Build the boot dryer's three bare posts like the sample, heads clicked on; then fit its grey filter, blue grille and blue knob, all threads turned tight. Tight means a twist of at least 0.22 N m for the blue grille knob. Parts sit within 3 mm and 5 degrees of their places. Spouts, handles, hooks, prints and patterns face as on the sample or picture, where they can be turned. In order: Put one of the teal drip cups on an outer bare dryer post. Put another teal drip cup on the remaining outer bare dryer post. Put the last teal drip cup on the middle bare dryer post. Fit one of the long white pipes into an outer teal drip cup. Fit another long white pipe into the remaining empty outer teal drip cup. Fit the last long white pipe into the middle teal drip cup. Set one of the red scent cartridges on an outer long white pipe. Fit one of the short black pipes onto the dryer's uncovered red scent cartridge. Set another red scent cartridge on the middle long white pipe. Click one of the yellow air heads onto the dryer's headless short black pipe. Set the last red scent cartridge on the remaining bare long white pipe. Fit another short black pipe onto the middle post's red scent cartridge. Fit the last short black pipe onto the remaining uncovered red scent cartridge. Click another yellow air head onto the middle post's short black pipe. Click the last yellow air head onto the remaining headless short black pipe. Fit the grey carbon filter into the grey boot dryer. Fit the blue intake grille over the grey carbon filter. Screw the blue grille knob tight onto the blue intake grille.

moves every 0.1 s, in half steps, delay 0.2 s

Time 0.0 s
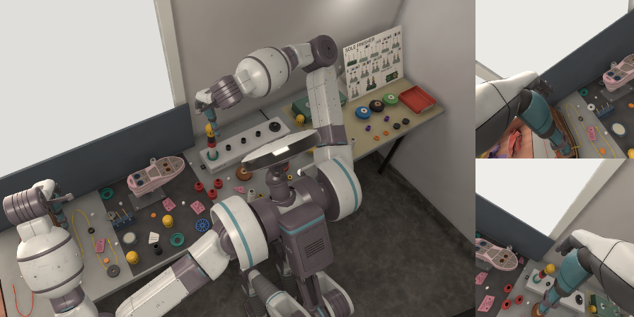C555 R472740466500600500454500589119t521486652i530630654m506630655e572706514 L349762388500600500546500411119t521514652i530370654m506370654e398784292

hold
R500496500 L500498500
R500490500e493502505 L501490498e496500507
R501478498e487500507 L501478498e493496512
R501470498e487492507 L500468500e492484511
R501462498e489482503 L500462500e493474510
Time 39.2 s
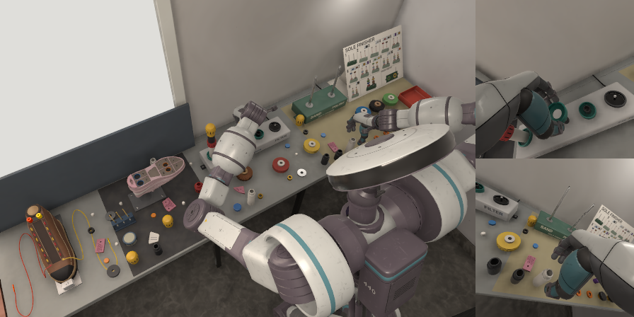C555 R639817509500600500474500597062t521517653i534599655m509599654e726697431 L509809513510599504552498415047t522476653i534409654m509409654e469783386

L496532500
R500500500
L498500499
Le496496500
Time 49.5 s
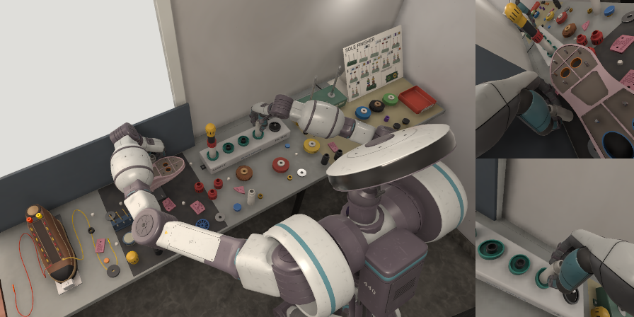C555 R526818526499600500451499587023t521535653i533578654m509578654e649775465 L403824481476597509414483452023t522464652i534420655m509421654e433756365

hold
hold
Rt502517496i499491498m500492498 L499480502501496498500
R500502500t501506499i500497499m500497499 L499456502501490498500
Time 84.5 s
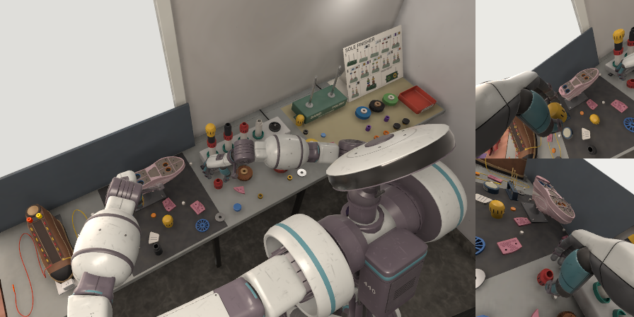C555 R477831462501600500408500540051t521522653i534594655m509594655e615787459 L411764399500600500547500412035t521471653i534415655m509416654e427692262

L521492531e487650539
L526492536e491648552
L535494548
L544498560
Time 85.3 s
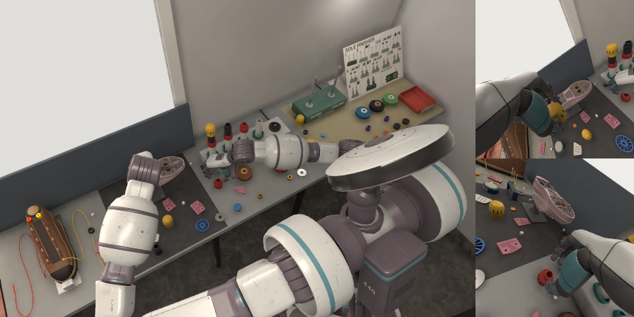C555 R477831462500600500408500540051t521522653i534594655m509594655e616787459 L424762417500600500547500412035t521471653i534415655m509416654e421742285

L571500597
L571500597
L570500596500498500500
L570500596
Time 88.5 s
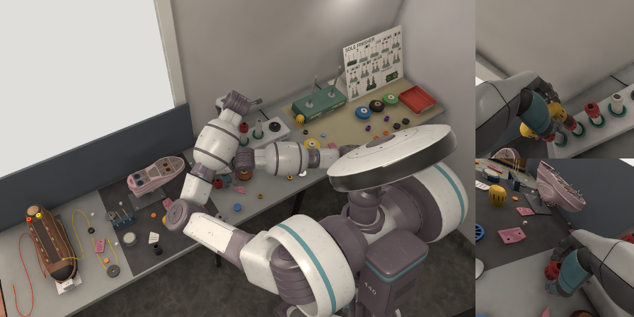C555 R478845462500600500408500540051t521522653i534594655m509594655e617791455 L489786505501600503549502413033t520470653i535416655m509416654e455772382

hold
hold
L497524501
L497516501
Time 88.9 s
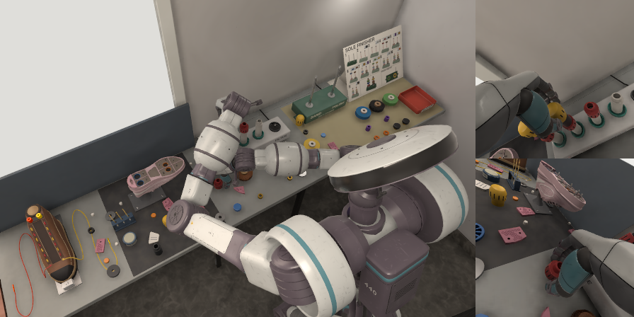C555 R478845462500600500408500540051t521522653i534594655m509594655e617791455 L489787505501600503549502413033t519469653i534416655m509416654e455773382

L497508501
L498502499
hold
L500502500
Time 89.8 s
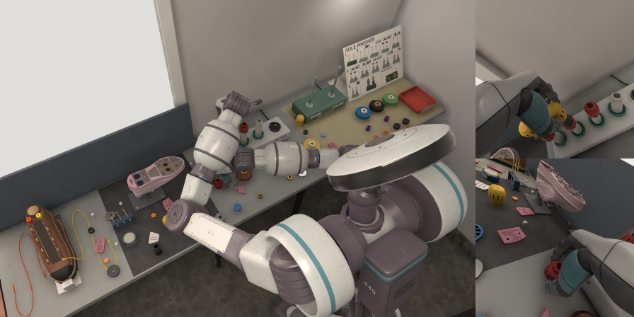C555 R478845462500600500408500540051t521522653i534594655m509594655e617791456 L489787505501600502549502413033t519470653i534416655m509416654e455773382

R500502500t500504500i500495500m500495500 L500500500m500499500
Rt500504500i500495500m500495500 Li500499500
Rt500504500i500495500m500495500 L500496500t500499500i500499500m500499500
Rt500504500i500495500m500495500 L500482500t500502500i500497500m500497500
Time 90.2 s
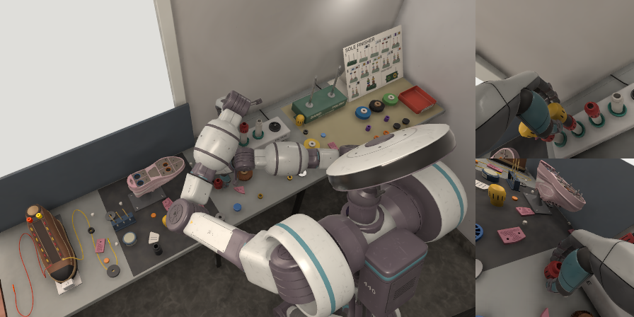C555 R478845462500600500408500540040t521527653i534588655m509588655e617791456 L489787505501600502549502413038t519473653i534414655m509414655e455773382

Rt500501500i500499500m500499500 L498464499t501505500i499493500m500493500e492480509
Rt501509498i499496499m500496498 L498442496t502507499i499492499m500491499e488470514
Rt502518496i499492498m500493497 L494432487500498500500t502503500i499496499m500495500e486468513
Rt502524494i499489497m500489496 L478440462500492500500m500499500
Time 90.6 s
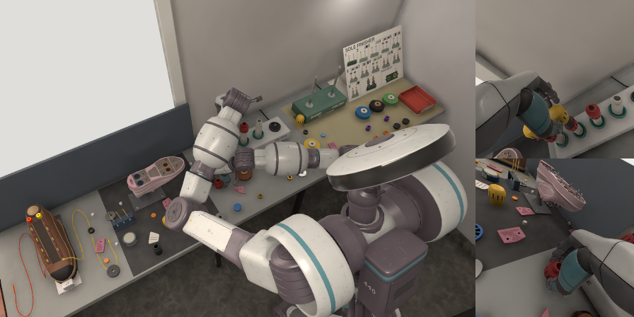C555 R478845463500600500408500540036t521528654i534585655m509585655e617791456 L488781505500600502549502413046t520476653i534409655m509409655e455771383

R500498500 L460458433498484499500i500501500m500502500
R499486497t502523494i498487497m499488496 L445480411498478499500t500499500
R498468499i498488497 L441494401498478499500m500501500
R503440502500504500500 L439504398498478499500e457512422
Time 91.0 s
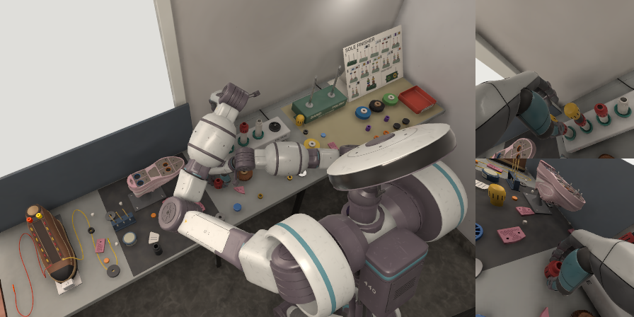C555 R478845462500600500408500540033t521531653i534584654m509584654e617791456 L483770495500600503556502417050t521478653i533407654m509407654e450767381

R512420507500508500500 L441510399497478501500e457510418
R532410516500512500500 L440512400497476501500e463510416
R554414527498516499500 L441516401497476498500e467512414
R570424536498520499500 L440516400497476498500
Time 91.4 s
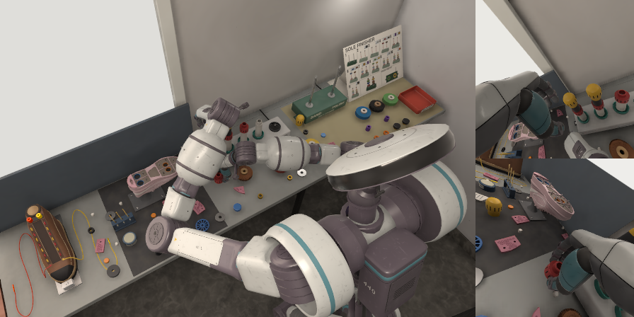C555 R479832463499600500410499543032t521531653i534584655m508583654e618788458 L471771475500600503568502427050t521477653i533407655m509407654e442770366

R580436542499520497500e563472523 L441518399496478500500
R588448544499520497500e572470519 L441518399497478501500
R592454549501520498500e577472514 L440516401497476501500
R595464548499520497500e581476508 L440516401497476501500
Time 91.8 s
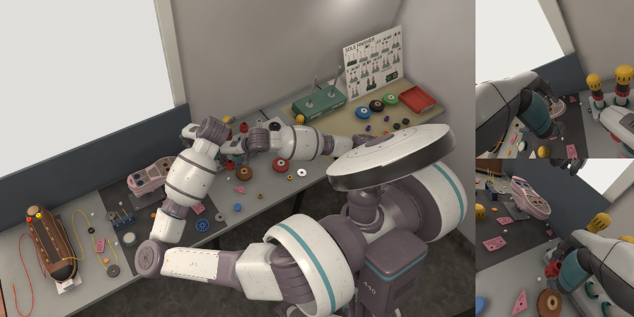C555 R494816471499600500416500555032t521531653i534584655m508583654e628783463 L458774454501600502579501439050t521477653i533407655m509407654e435772347

R597468549498520499500e582474506 L441516399497478501500
R595466552498520499500 L440516401497478501500
R594470554499518497500 L440518400498476499500
R587468562501518498500 L441522401498476499500e488472389
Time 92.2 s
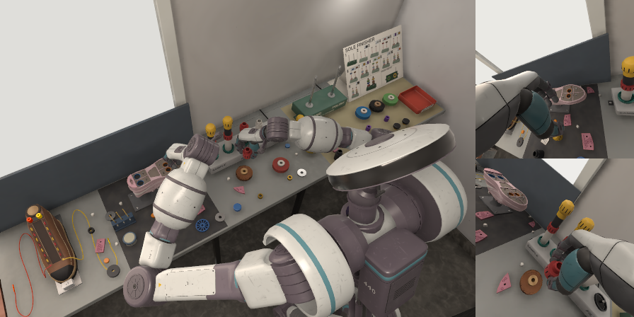C555 R514808481499600500425500566032t521531653i534584655m508583654e645778465 L446776434500600502588501452050t521477653i533407655m509407654e430771326

R582470570501520498500 L441526402497478501500e490462386
R570474579498520499500 L442534404497478501500e493458388
R552476590498520499500 L445540408498478499500e500456389
R517484598501520498500 L447552412498478499500e505454395
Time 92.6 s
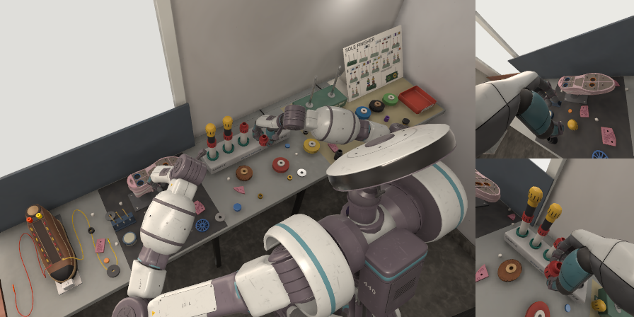C555 R531802494499600500435500576032t521531653i534584655m508583654e661771464 L434781413500600502595501467050t521477653i533407655m509407654e428766302

R481488600501518498500 L449560417497476501500e506450402
R458502596501518498500 L452576424497476501500
R452510590501516498500 L456584433498478499500
R460520565503510499500 L466592443498478499500
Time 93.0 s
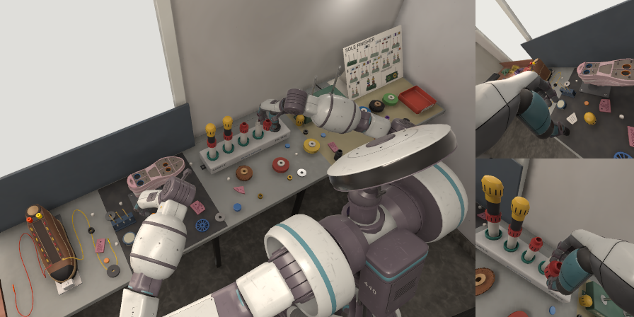C555 R533798514499600499445501584032t521531653i534584655m508583654e660767467 L423792395500600501599500483050t521477653i533407655m509407654e428756280

R474522541e468502507 L475598455500478500500
R487516518 L484604468499478502500
L489602480499480502500
L494586490e520542502
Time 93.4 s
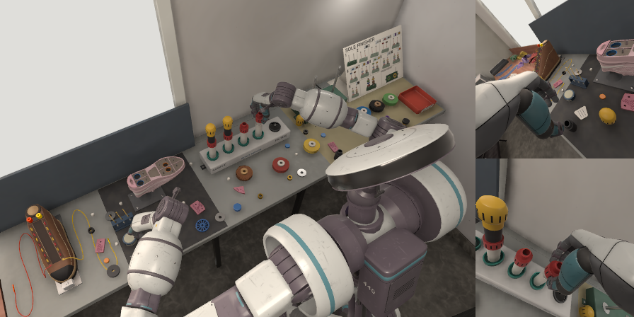C555 R527802526500600499451501587032t521531653i534584655m508583654e649768470 L416812384501600501600499499050t521477653i533407655m509407654e431753269

L498560496500496500500
L498530499
hold
hold
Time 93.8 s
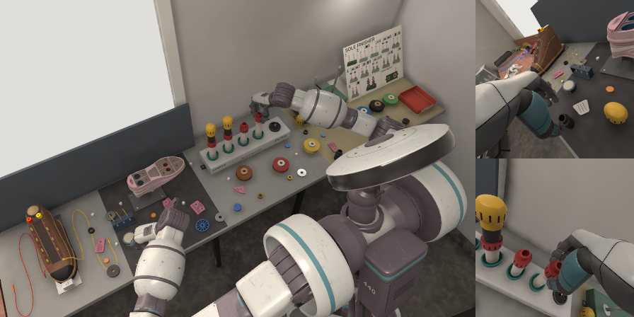C555 R526802526500600500451500587032t521531653i534584655m508583654e648768470 L415828382501600500600499507050t521477653i533407655m509407654e436761268

hold
R502512501t504527492i498486496m500488496 L507512500t500499500i500502500m500502500
R503522502501500503500t504533489i498483495m500485495 L513528501499500502500i500501500m500501500
R503528502t504534489i497482495 L512548500t501491499i500504499m500504499
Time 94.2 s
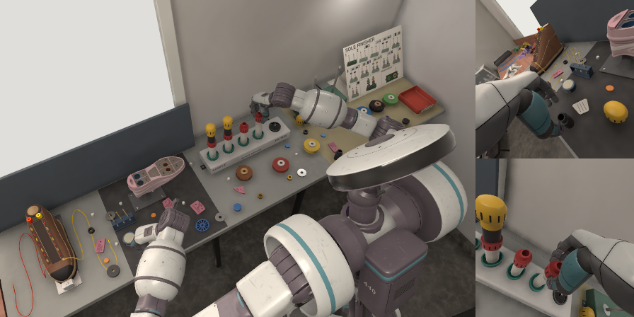C555 R526802526500600500451500587032t521531653i534584655m508583654e648768470 L415828382501600500600499506049t521477653i533407655m509407654e436762268

R502526501502500504500 L504558500t500499500i500501500m500501500
R500528500502500501500m500484494 L500554500t500498500i500501500m500501500
R501530498 L500540500t501488498i500506499m500506499
R500522500 L500520500t500501500i500501500m500501500
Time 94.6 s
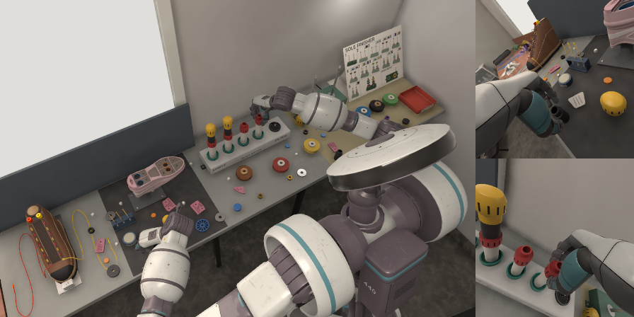C555 R527807526498600501451498587031t521532653i534584655m508583654e650770468 L417838382500600499600500506043t522473653i533410654m509410654e439767269

Lt499503501
Lt499507501m500497501
hold
L498500503
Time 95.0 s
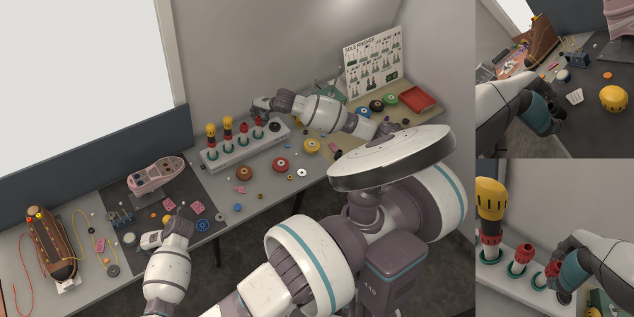C555 R527809526498600501451498587031t521532653i534584655m509583654e650771468 L417842381500600500600500506041t521472653i533411654m509411654e440770269

hold
L498500503
L497500505
hold
hold
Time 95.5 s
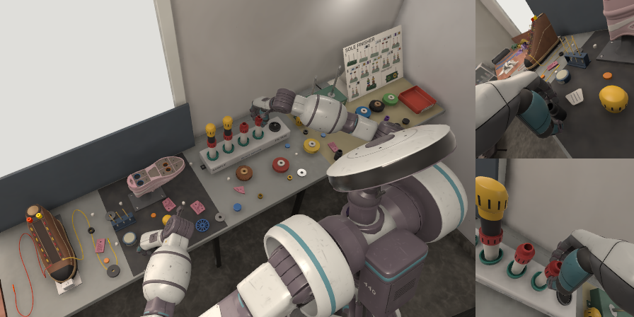C555 R526809526498600501451498587031t521532653i534584655m509583654e650771468 L417842382500600500600500506042t521474653i533411654m509411654e441770269

hold
R500508500t502518496i499491498m500492498 Lt500496500i500503500m500503500
R500504500t500499500i500499500m500499500 L501502503t500495500i500504500m500505500
Ri500501500m500501500 Lt500495500i500504500m500505500
R500504500 L500500500t500496500i500504500m500505500
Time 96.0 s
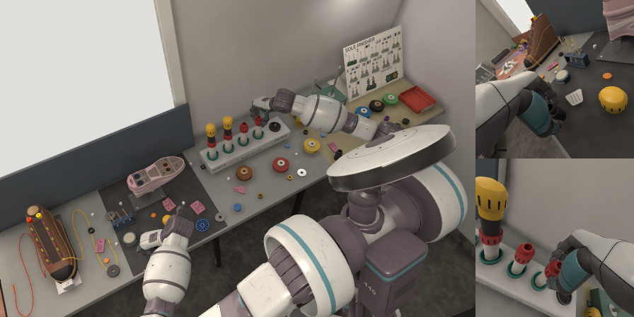C555 R526809526498600501451498587032t521531653i534584655m509583654e650771468 L417842382500600500600500506039t521472653i533412654m509412654e441770270

Rt500501500i499501500m500501500 Lt500496500i500504500m500505500
R500498500t500499500i500501500m500501500 Li500504500m500505500
R500486500t500496500i500505500m500505500 Lt500497500i500504500m500505500
R500466500t500492500i500509500m500509500 Lt500501500i500504500m500500499
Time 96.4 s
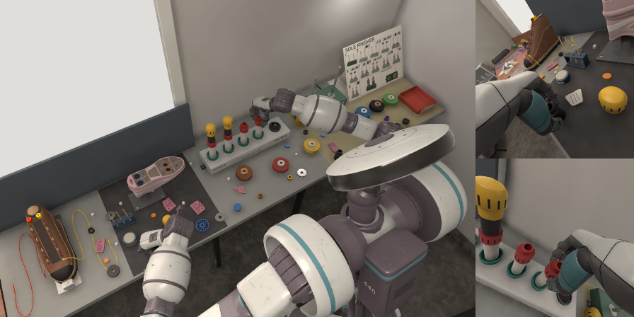C555 R527809526498600501451498587036t521529653i534586655m509585654e650772468 L417842382500600500600500506029t522467653i533417654m509418655e441770270

R502442501t500494500i500507500 Lt500496499i500501500m500502499
R508430498500498500500t500497500i500503500m500504500e506468517 L500502500t501487497i499504499m500506498
R527440493500488500500 Lt502479495i499507498m500509497
R552462486498476499500t500501500i500499500 L500498500t501484496i499506498m500507497
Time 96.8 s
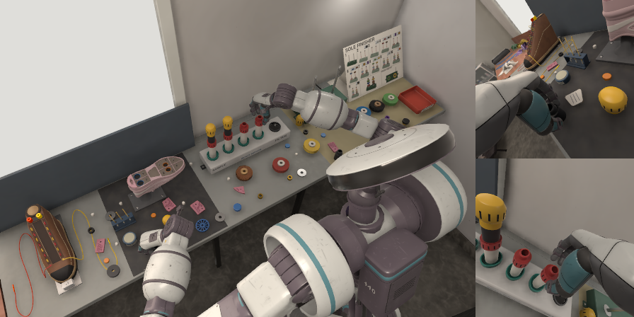C555 R527801526498600501451498587051t521522653i534594655m509593655e650769469 L417842382500600500600500506027t521467653i534419655m509420654e441770270

R571488481498468499500 L503486499t501484496i499508498m499508497e492486498
R580500481500464500500 L502466501
R584510479500462500500 L505436503500504500500t501484496
R582516478497462501500 L517418507500510500500t501483495m500508497
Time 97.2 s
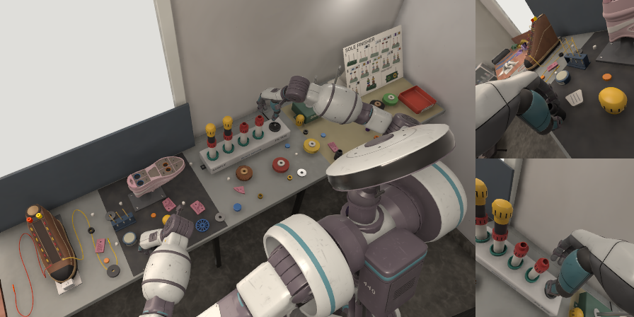C555 R538794523499600501436498577050t521523653i534593655m509593655e661763469 L417840382500600500600500506024t522465653i534419654m509421654e440769269

R582520478497462501500 L536410521500518500500t501482495i499509497m500509497
R582524478498462499500 L559418534500524500500t502479494i499511497m500510497e481482517
R581526480498462499500 L577432542498526499500t502478493m500511496e487504530
R580526481498460499500 L588446548498526499500i498511497e497528542
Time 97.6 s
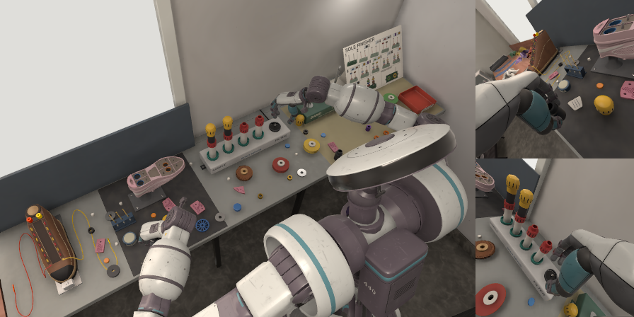C555 R554797519499600501418498557050t521523653i534593655m509593655e680756463 L422824385500600501600500497023t522464653i534419654m509421654e436763269

R580524481499460502500 L592458553500526500500e505546551
R581528480497462501500 L594468554500526500500e507552560
R581526480498462499500 L597474556498526499500e510556566
R581526480498462499500 L596476558498526499500e514556575
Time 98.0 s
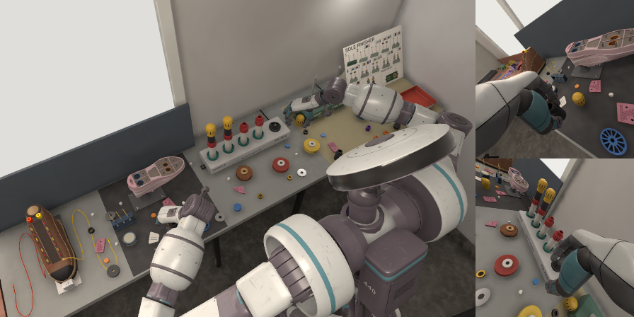C555 R571802514499600501405498532049t521523653i534593655m509593655e695748457 L440813395499600500598501479023t522464653i534419654m509422654e435767277

R581526480498462499500 L593478563500526500500e516556581
R581528480498462499500 L591480566501526498500e516554588
R580528481498462499500 L587480573499528497500e518550596
R579528479498462499500 L582478578498528499500e520542602
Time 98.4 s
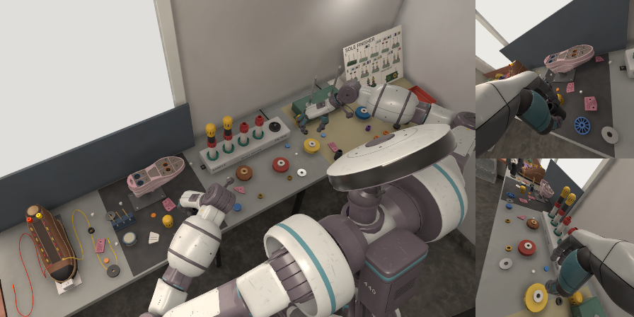C555 R587807510499600500400499505049t521523653i534593655m509593655e705741451 L460808408499600500592501460023t522464653i534419654m509422654e438778292

R578530481498462499500 L578480582500526500500e521534604
R579532479498462499500 L573480586501526498500e522528605
R576534479498462499500 L568480590501526498500e522522605
R575536481499462497500 L564478593501526498500e523514604
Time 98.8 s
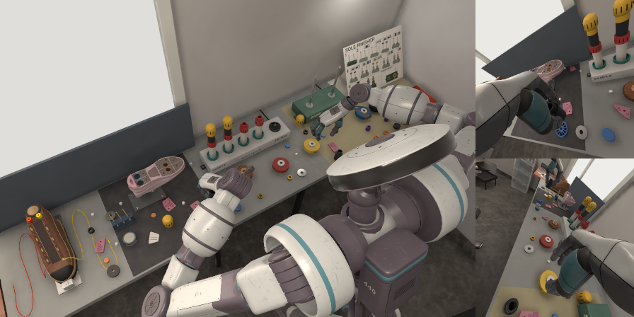C555 R603812505499600500402499478049t521523653i534593655m509593655e712736446 L477803424499600500583501444023t522464653i534419655m509422654e442787314

R573544482499464497500 L559480594500526500500e523506601
R566548482499468497500 L555482596500526500500e523500596
R547548486498480499500 L552482602501526498500e523494592
R529542494 L549482602503526499500e522492589
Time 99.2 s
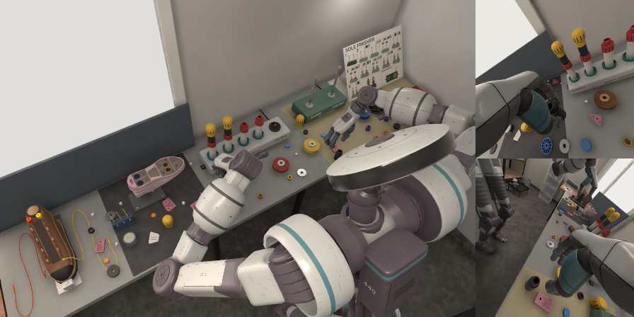C555 R618820501500600500412500453049t521523653i534593655m509593655e715733443 L490799443499600499570500429023t522464653i534419655m509422654e447791336

R514526496 L547482603503528499500e524488586
R504510498 L544482604501526498500e525486584
L541480605501518498500e532480585
L539484604503510499500e538482586
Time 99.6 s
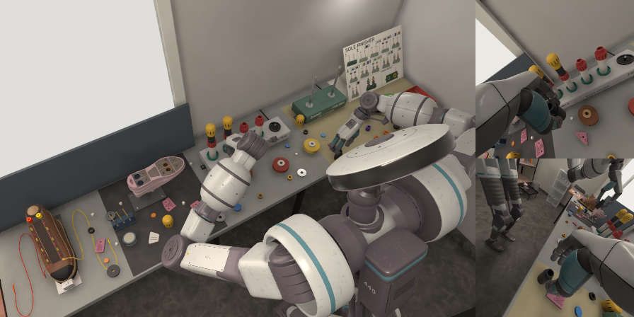C555 R624827500500600499414499448049t521523653i534593655m509593655e715735442 L500795465499600499555500417023t522464653i534419655m509422654e452789356

L537484604503504499500e543482585
L534484605e544480583
L527484606e545474579
L515488606503500499500e541470572
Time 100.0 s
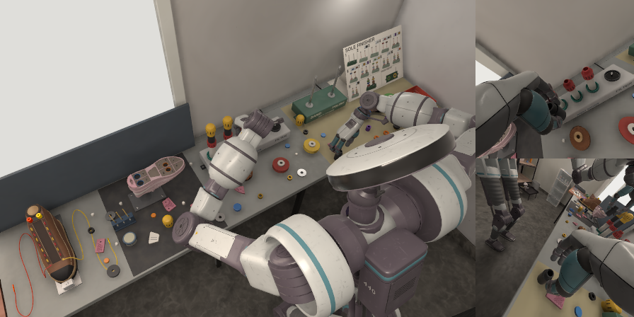C555 R624827500500600499414500448049t521523653i534593655m509593655e715734442 L509792486499600499549499413023t522464653i534419655m509422654e460784375

L492494602e531470559
L475502592e521472544
L469518565
L474524541t501479494
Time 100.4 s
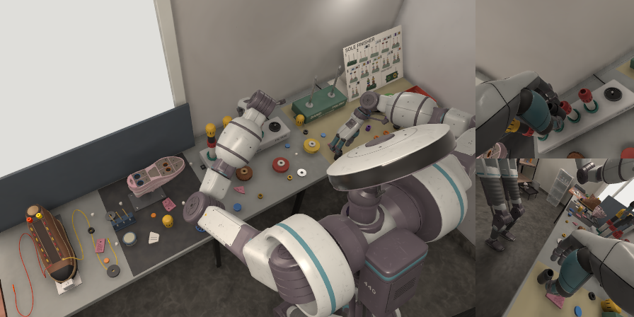C555 R624827500500600499414500448049t521523653i534593655m509593655e715734442 L510790508499600499549499413023t522464653i534419655m509422654e469778391

L486522517
hold
hold
hold
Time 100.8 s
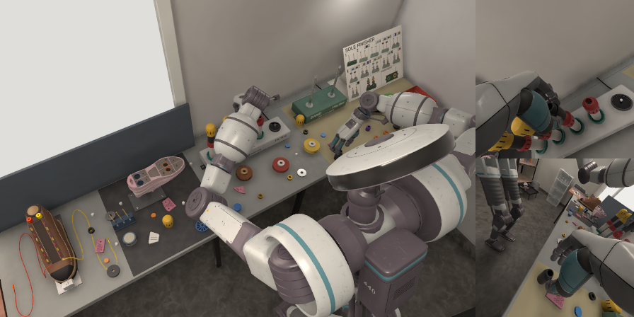C555 R624827500500600499414500448049t521523653i534593655m509593655e715734442 L507793515500600499549500413023t522464653i534419654m509422654e471775395

hold
hold
L498500499
L499500497
hold
